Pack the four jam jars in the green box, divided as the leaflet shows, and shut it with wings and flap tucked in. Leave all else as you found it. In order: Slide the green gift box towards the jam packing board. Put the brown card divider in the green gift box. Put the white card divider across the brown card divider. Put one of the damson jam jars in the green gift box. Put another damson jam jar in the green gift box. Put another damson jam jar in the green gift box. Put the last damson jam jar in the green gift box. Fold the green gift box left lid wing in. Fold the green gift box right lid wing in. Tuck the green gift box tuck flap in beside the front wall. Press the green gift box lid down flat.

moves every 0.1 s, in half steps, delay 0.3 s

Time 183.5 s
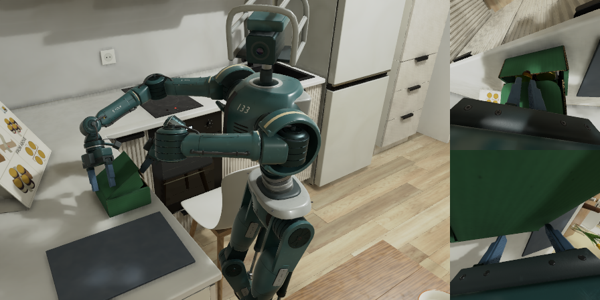C529 R396687518524582447582454465080e433626601 L423683543440580502496500400016e464617470

R503508503511492511500 L502524501499500498500
R503508503511494511500 L500514500
R503508503512494510500
R503510503510496507500 L500500500
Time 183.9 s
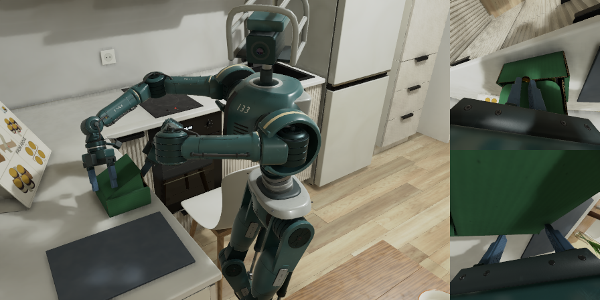C529 R397688519520587454587463468080e433623601 L423687543444583503496501400016e464620470

R503514503510496507500 L502498501
R503516503512496508500 L505496504
R503516503512496508500 L507492506
R503516503512496508500 L510488509
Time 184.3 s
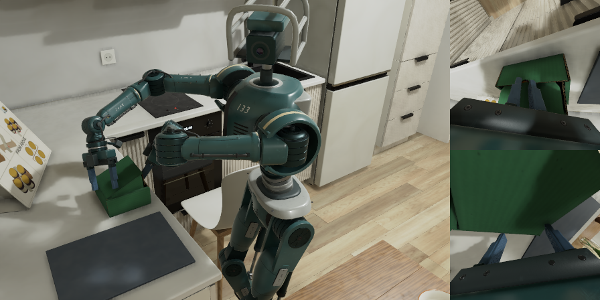C529 R397688519515590459590470468080e433621600 L423688543444583502496500400016e464621471

R501512502512496510500 L516488511
R501512502512498510500 L519486514
R499510502512498508500 L519482514
R499510502512500508500 L517476513
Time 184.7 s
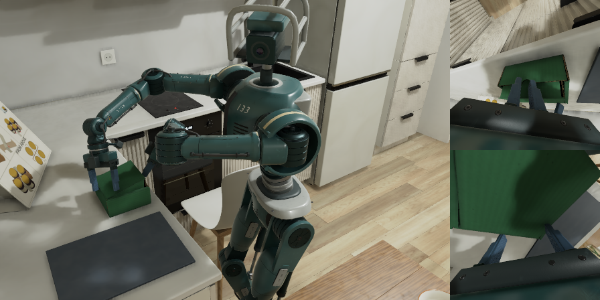C529 R398689519512594467592477468080e432619598 L425687545444583502496500400016e464620471

R499510502512500508500 L518474511
R499510502510500507500 L518474511
R499510502510500507500 L517474513
R499510502509502505500 L517474513
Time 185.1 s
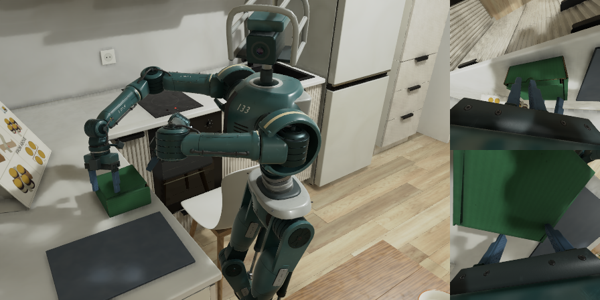C529 R398690519507596474593485468080e432617595 L429682547444583502496500400016e464618473

R499508502507502504500 L518476511
R499508502505502504500 L514478508
L510482507
L507490506
